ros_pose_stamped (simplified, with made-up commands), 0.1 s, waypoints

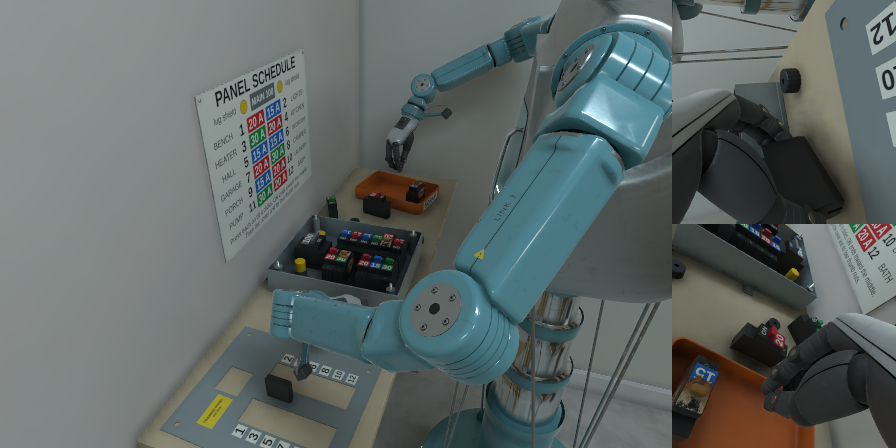R 408 -378 101, 0 0 -100, 49 87 0, 0, tips 16 43 124, 24 52 125, 6 50 125. L 393 196 24, 46 -51 -73, 74 68 0, 69, tips 15 -4 125, 24 -88 125, 6 -88 125. Base. Camera 137 806 631, 32 -80 -51, -94 -35 -3
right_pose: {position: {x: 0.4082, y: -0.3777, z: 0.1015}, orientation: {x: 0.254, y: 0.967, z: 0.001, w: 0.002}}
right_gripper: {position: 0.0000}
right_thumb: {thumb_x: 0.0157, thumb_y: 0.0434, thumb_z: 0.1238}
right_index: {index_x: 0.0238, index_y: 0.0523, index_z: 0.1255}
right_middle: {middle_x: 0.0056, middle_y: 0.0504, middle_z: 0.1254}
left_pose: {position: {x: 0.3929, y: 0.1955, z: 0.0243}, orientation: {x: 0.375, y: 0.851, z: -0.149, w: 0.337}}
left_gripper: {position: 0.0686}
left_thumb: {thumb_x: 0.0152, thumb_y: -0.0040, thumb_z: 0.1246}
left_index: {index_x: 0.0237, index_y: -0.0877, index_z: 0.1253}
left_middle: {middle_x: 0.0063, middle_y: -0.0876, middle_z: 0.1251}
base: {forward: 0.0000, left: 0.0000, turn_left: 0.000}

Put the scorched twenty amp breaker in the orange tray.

right_pose: {position: {x: 0.4082, y: -0.3757, z: 0.1015}, orientation: {x: 0.253, y: 0.967, z: 0.001, w: 0.002}}
right_thumb: {thumb_x: 0.0158, thumb_y: 0.0456, thumb_z: 0.1223}
right_index: {index_x: 0.0237, index_y: 0.0516, index_z: 0.1249}
right_middle: {middle_x: 0.0063, middle_y: 0.0494, middle_z: 0.1249}
left_pose: {position: {x: 0.3924, y: 0.1962, z: 0.0250}, orientation: {x: 0.374, y: 0.851, z: -0.149, w: 0.337}}
left_gripper: {position: 0.0550}
left_thumb: {thumb_x: 0.0162, thumb_y: -0.0330, thumb_z: 0.1226}
left_index: {index_x: 0.0227, index_y: -0.0737, index_z: 0.1253}
left_middle: {middle_x: 0.0063, middle_y: -0.0726, middle_z: 0.1231}
base: {forward: -0.0001, left: 0.0003, turn_left: 0.000}
